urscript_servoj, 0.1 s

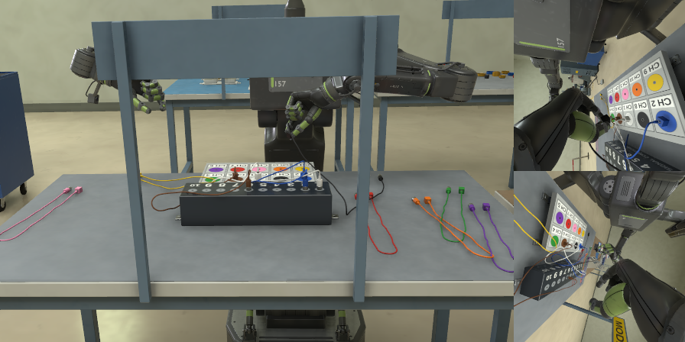R joints 89 92 -86 93 -24 83 27, 397 -369 271, 65 57 -51, -65 76 1, 13, tips 15 27 124, 15 66 125, 6 43 74, -10 40 66, -22 39 59. L joints 75 44 -78 125 115 -50 -91, 308 -17 188, 28 -58 -76, 84 53 -9, 1, tips 21 -36 124, 16 -59 125, 6 -45 62, -11 -43 56, -22 -41 51. Torso joints 455. Base. Camera 1724 -40 530, -95 -5 -31, -5 100 -2
servoj([1.5618, 1.6028, -1.4988, 1.6212, -0.4186, 1.4520, 0.4707]) # right
rq_move(221) # right
set_thumb([0.015, 0.027, 0.124]) # right
set_index([0.015, 0.066, 0.125]) # right
set_middle([0.006, 0.043, 0.074]) # right
set_ring([-0.010, 0.040, 0.066]) # right
set_little([-0.022, 0.039, 0.059]) # right
servoj([1.3057, 0.7714, -1.3657, 2.1883, 2.0046, -0.8662, -1.5888]) # left
rq_move(251) # left
set_thumb([0.021, -0.036, 0.124]) # left
set_index([0.016, -0.059, 0.125]) # left
set_middle([0.006, -0.045, 0.062]) # left
set_ring([-0.011, -0.043, 0.056]) # left
set_little([-0.022, -0.041, 0.051]) # left
set_torso([0.455])
set_base([0.000, 0.000, 0.0000])

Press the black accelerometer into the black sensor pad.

servoj([1.5606, 1.6048, -1.5001, 1.6263, -0.4185, 1.4480, 0.4690]) # right
set_middle([0.006, 0.044, 0.074]) # right
set_ring([-0.010, 0.040, 0.067]) # right
servoj([1.1971, 0.7247, -1.4051, 2.1392, 1.9211, -0.7867, -1.8306]) # left
rq_move(255) # left
set_thumb([0.019, -0.058, 0.115]) # left
set_index([0.020, -0.036, 0.116]) # left
set_ring([-0.011, -0.044, 0.056]) # left
set_little([-0.021, -0.041, 0.052]) # left
set_torso([0.456])
set_base([0.000, 0.000, 0.0001])
